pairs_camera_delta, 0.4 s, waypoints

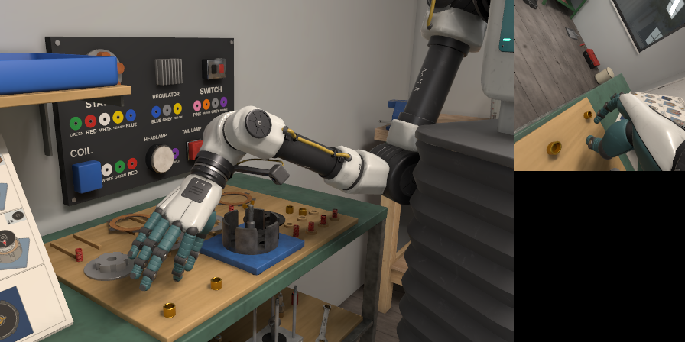R -116 147 715, -29 92 26, -28 18 -94, 61, tips 20 27 125, 21 66 125, 4 139 114, -16 134 108, -35 118 91. Base. Camera 405, 1 -96 -27

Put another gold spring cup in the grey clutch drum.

position x=-22 y=+19 z=-30 rotation rx=+3.7 ry=-19.9 rz=+3.3 grip=+1 thumb thumb_x=+0 thumb_y=+0 thumb_z=+0 index index_x=+0 index_y=+0 index_z=+0 middle middle_x=+0 middle_y=+0 middle_z=+0 ring ring_x=+0 ring_y=+0 ring_z=+0 little little_x=+0 little_y=+0 little_z=+0 | base forward=+0 left=+0 turn_left=+0.0
